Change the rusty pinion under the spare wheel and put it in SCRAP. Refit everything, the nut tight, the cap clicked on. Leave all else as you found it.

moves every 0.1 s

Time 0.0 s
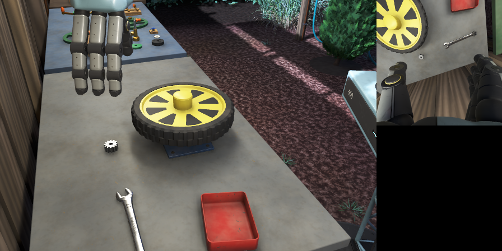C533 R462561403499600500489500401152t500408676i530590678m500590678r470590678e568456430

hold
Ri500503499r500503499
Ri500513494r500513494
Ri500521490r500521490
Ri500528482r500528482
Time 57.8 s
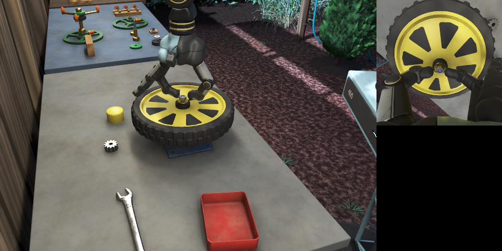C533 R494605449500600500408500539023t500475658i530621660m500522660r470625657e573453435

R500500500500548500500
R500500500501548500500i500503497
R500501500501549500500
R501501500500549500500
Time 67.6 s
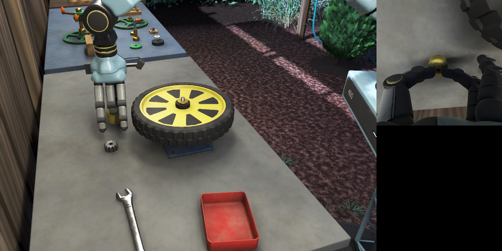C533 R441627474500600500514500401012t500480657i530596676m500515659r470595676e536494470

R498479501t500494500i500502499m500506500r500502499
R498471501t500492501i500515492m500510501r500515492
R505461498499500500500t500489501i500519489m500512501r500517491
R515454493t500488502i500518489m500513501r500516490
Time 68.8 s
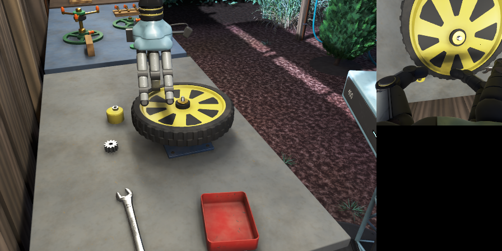C533 R478599456500600497514497401047t500464658i530625657m500534660r470625657e569460460

R548508478
R539513482r500504496
R523518489r500505496
R509519496
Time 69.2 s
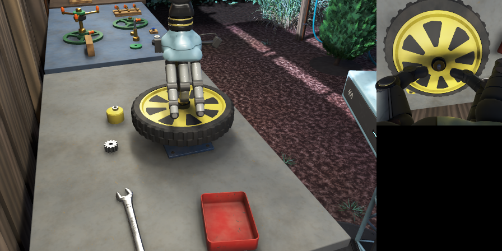C533 R494604449500600496514496401047t500464658i530625657m500534660r470622660e576455457

R500518500499500499500
R499514501r500501499
R500510500
R501509500
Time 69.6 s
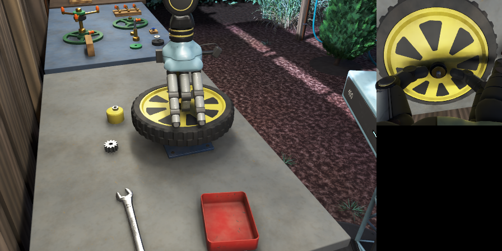C533 R494610449501600495514495401047t500464658i530625657m500534660r470625657e572458458

R500506500
hold
Rt500499502
hold
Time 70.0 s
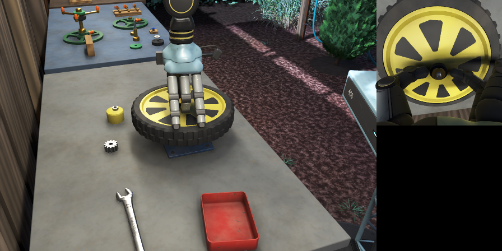C533 R494611449500600496513496401046t500464656i530625657m500534660r470625657e572458458

hold
Rt500499503
Rt500505502m500497500
Rt500506501m500495500
hold
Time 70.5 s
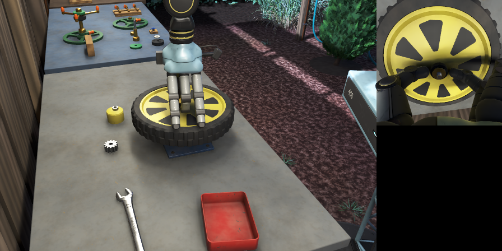C533 R494611449500600496513496401042t500467657i530625657m500532660r470625657e572458458

Rt500504501m500495500
Rt500503501m500495500
Rt500500501m500496499r500499501
Rt500506498i500496504m500487494r500496504
Rt500512495i500493506m500478489r500493506
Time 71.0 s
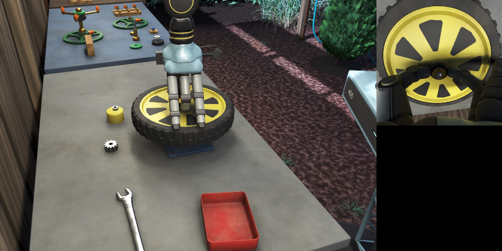C533 R494611449500600496513496401034t500470656i530624658m500527659r470624658e572458458

Rt500514494i500493506m500476487r500492507
Rt500515495i500493506m500476488r500489509
Ri500492506r500489509
hold
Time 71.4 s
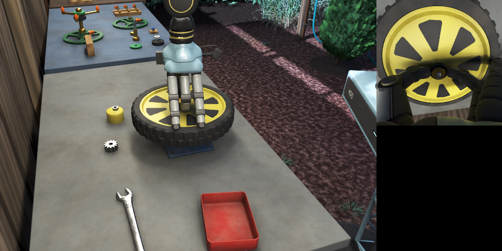C533 R494611449500600495514495401033t500470657i530620661m500526659r470620661e572458459

Rt500516494i500492506r500489508
R500502500
R500500500i500492506
R500499500r500492506
R500498500i500492506r500492506
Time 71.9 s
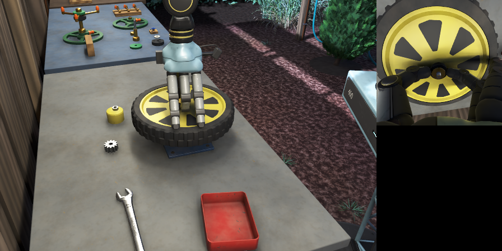C533 R494611449501600494513494401033t500470657i530617663m500526660r470617663e572458459

R500497500
R500496500i500492505r500492506
R500496500i500492505r500492505
R500497500t500517492i500492505m500478489r500494504
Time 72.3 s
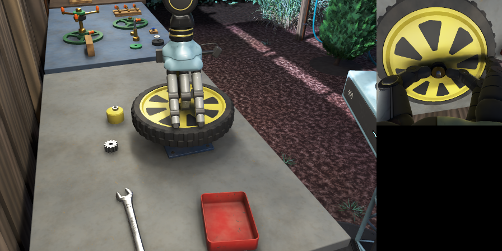C533 R494610449501600494513494401031t500470658i530611668m500525659r470612668e573458459

R500496500t500519491i500492505m500476488
R500495500i500492505r500493504
Ri500492505
Ri500492504m500475486
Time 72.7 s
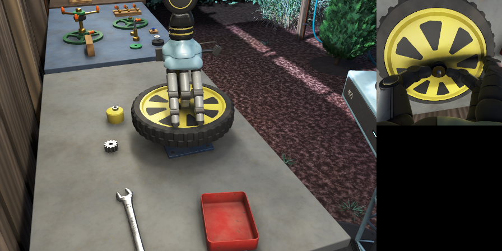C533 R494609449501600494513494401030t500471659i530605671m500525661r470607671e573457459

Rt500518490r500494503
Ri500494503r500493504
Ri500494503r500493504
Ri500508496r500508495
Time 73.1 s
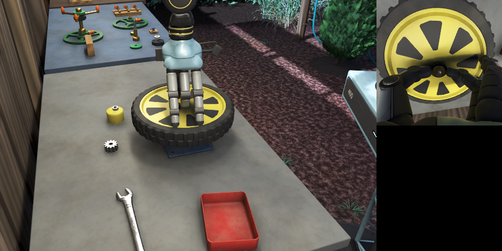C533 R494609449501600494513494401030t500471659i530600674m500525661r470602673e573457459

Ri500514491r500514491
hold
Ri500514491r500514490
Ri500514490r500513489
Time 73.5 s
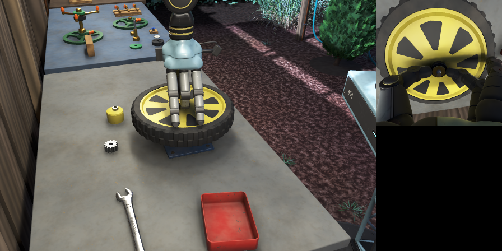C533 R494609449501600495513494401030t500472659i530613666m500525661r470616665e573457459

Ri500513490r500512490
Ri500509492r500507494
hold
hold
hold
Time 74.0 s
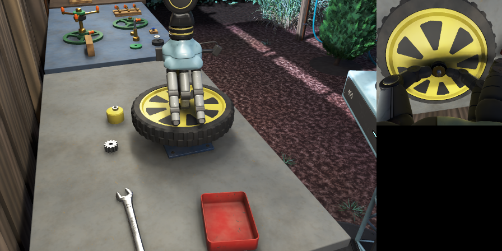C533 R494609449501600495513495401030t500471659i530623658m500525661r470626656e573457458

R500498499
R500497499
R500496499
R500494499
R501492499
R500491499
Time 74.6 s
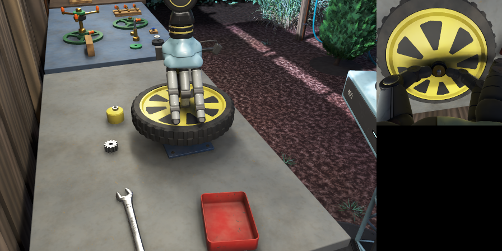C533 R494607449501600495513495401030t500471659i530623658m500525662r470626656e574457458

R500493499
R500495499
hold
hold
R500493499
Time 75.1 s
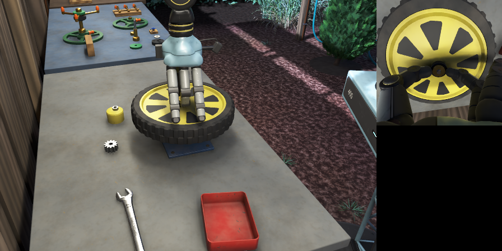C533 R494607449501600495513495401030t500471659i530623658m500525662r470626656e574456458

R500489499
R500486499
R500485499
R500482500
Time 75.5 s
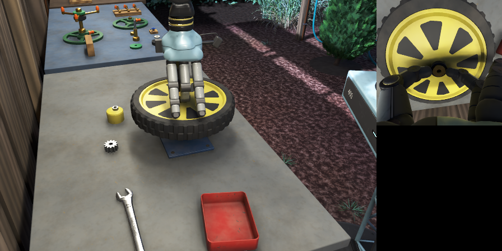C533 R494603449501600495514495401030t500472659i530623658m500525662r470626656e577455457

R500475500
R500469500
R500466501
R500466509
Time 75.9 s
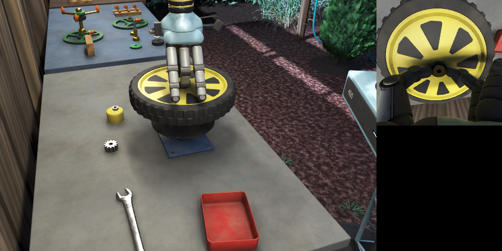C533 R494591449501600495514495401030t500472659i530623658m500525662r470626656e583452454

R498468520
R498478534
R498490543
R498500548
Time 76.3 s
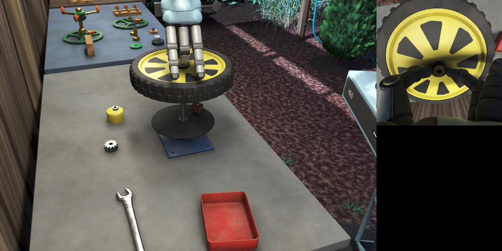C533 R493585463501600495514495401030t500472659i530623658m500525662r470626656e587450456

R497505548
R497508548
R498511547
R498512546
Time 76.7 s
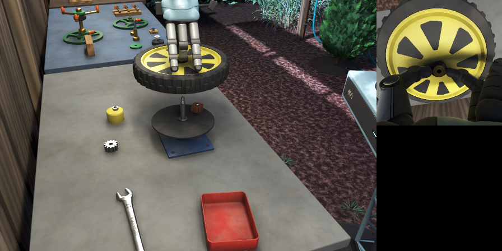C533 R492589482501600495514494401030t500472659i530623658m500525662r470626656e584454465

R498514545
R498517544
R498520543
R498522541
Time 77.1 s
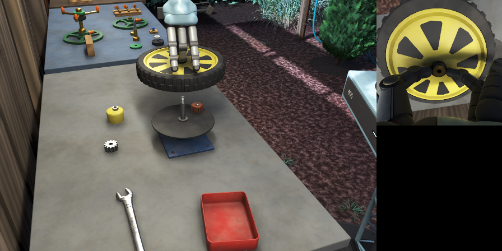C533 R491597500501600495514494401030t500472659i530623658m500525662r470626656e580460475

R499525539
R499529535
R499533530
R499534523
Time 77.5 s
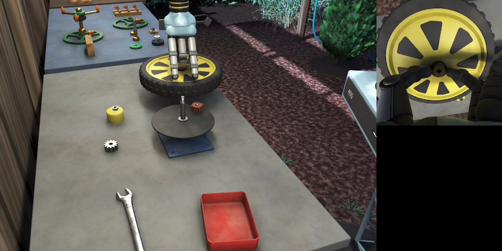C533 R491611514501600495513494401030t500472659i530623658m500525662r470626656e575468486

R500533515
R500526506
R500518501
R500508499
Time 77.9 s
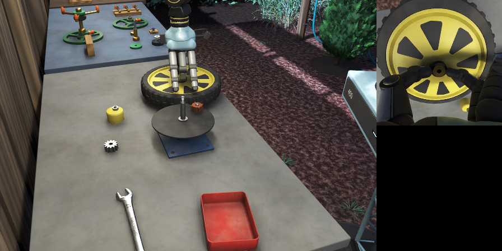C533 R491622517501600495513495401030t500472659i530623658m500525662r470626656e570475491

hold
hold
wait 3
R501497500
hold
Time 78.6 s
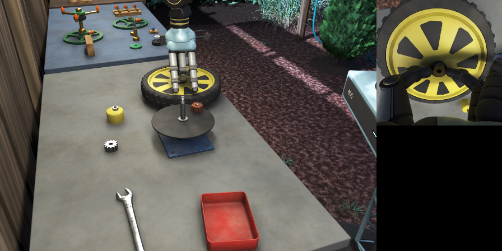C533 R491622517501600495513495401030t500472659i530623658m500525662r470626656e569475491

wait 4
R500496499
hold
hold
hold
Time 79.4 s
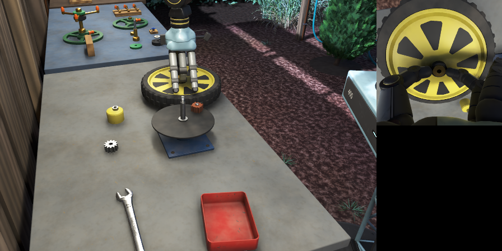C533 R491622517501600495513495401030t500472659i530623658m500525662r470626656e570475491

R501501502499499500500
R501505502498499499500
R501506502498500499500
R500505501
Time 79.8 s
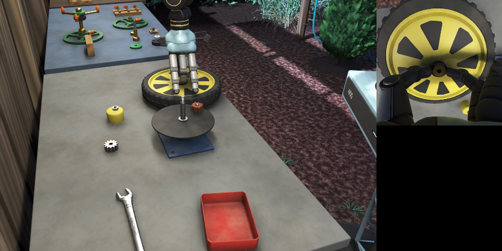C533 R491624518502600493514493401030t500472659i530623658m500525662r470626656e569477493

R500503500
R500502500
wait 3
R500503500t500509495i500502498m500486493
R500502500t500500501i500501500m500499500
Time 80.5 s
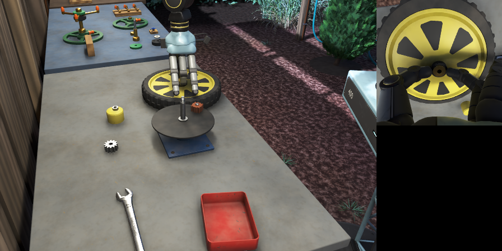C533 R491625518502600493514493401030t500472659i530623658m500526661r470626656e568478494

Rt500499500m500500501
R500501500m500501500
R500500500t500498500i500499501
R500498500t500498500i500497503m500502500
R500493499t500494500i500498503m500506500
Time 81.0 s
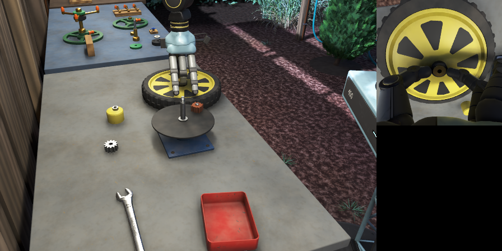C533 R491625518502600493514493401033t500471659i530623659m500527661r470626656e568478494

R501487499t500492499i500501499m500508499r500499501
R501482498500499500500i500503498m500507499
R502479495500496500500t500496500m500504499
R504476482500491500500t500499500i500503497
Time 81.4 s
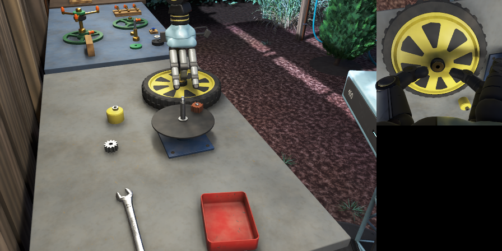C533 R491619517502600493516493402047t500464658i530623659m500534661r470625656e571474492

R507473468501486500500
R511474455501481501500
R512478449501478501500
R513482447502476501500
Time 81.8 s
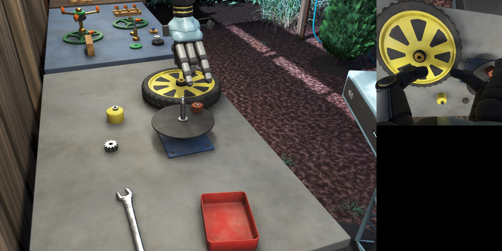C533 R495609501502600495540495408048t500463658i530624657m500534661r470625657e578465483

R512485446502475501500
R513486445501474501500
R513488446501475501500
R513489446500477501500
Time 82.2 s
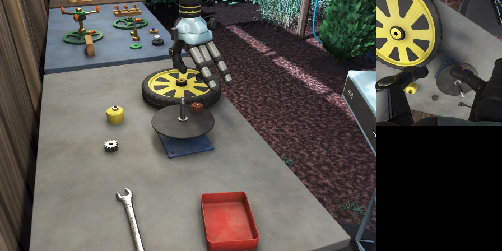C533 R500603479501600499569499428048t500464658i530624657m500534661r470625657e584457472

R512490448500480501500
R510492458500485500500
R507495469500491500500
R504498483499496500500
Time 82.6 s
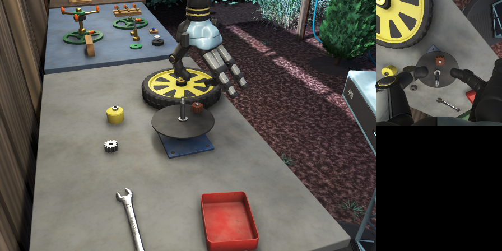C533 R504600461500600501584500445048t500464658i530624657m500534661r470625657e588452464

R502499494499498500500
hold
R499500501
hold
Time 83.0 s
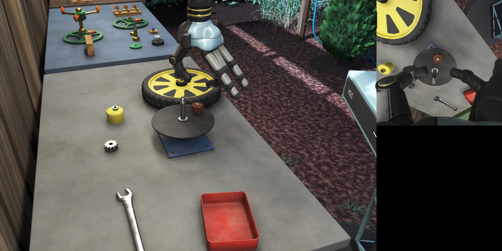C533 R505600460500600500585500447048t500464658i530624657m500534661r470625657e588452464

hold
hold
hold
R500510500500501500500
R500521501
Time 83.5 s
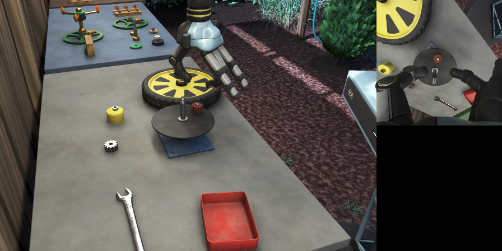C533 R504601460500600500584500446048t500464658i530624657m500534661r470625657e587453464

R499529501
R499529501
R500529500
R500527500
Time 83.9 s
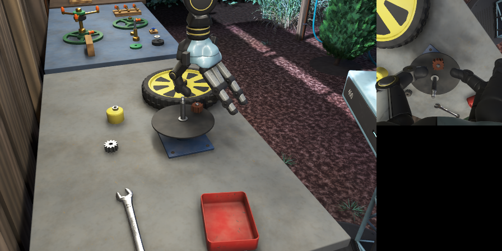C533 R504613460500600500584500446048t500464658i530624657m500534661r470625657e579458468

R500521500
R501514500
R501507500
hold
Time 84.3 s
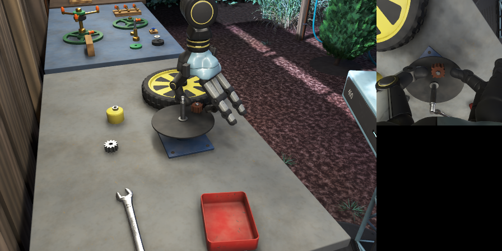C533 R504620460500600500584500446048t500464658i530624657m500534661r470625657e575460470

hold
R500499500
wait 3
Rt500503500m500497500
Rt500504500m500495500
hold
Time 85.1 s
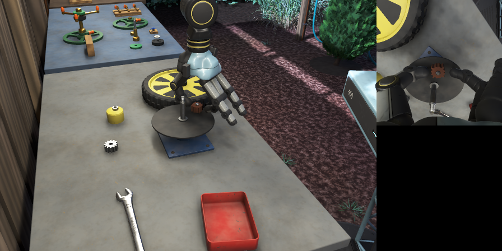C533 R504619460500600500584500446044t500465658i530624657m500532660r470625657e575460470

Rt500503500m500495500
Rt500506500m500495500
Rm500495500
Rt500505500m500495500
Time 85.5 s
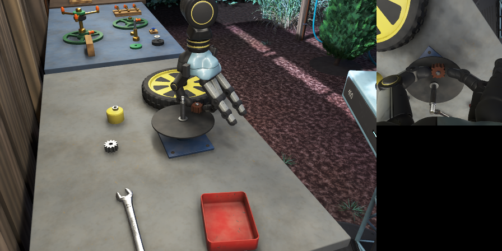C533 R504619460500600500584500446034t500469658i530624657m500527660r470625657e575460470

Rt500499500m500495500
Rt500501499m500496498r500499501
Rt500508496i500495505m500487493r500496503
Rt500515493i500493506m500479488r500493506
Rt500516492i500493506m500477487r500492507
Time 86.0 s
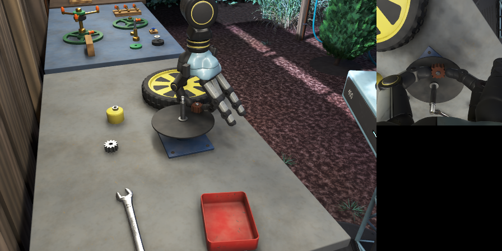C533 R504620460500600500584500446029t500471658i530621660m500523659r470621660e575460470

Rt500517493i500492506m500476488r500492506
Ri500492506r500492506
R500497500i500492506r500492506
R500492500i500492505m500476487r500492505
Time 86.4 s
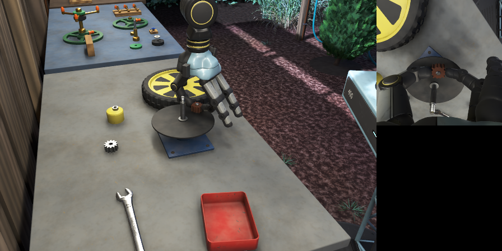C533 R504619460500600500584500446028t500472658i530612667m500523660r470612667e575460470

R500488500i500492505r500492505
R500486500i500492505
R500481498i500492504r500494503
R501473495i500494503r500494503
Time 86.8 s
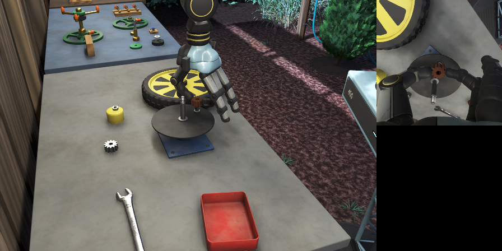C533 R504614460500600500584500446028t500472658i530603673m500523660r470604672e579458469

R503468483
R506468465i500496502r500494503
R508477449
R509489440500501500500
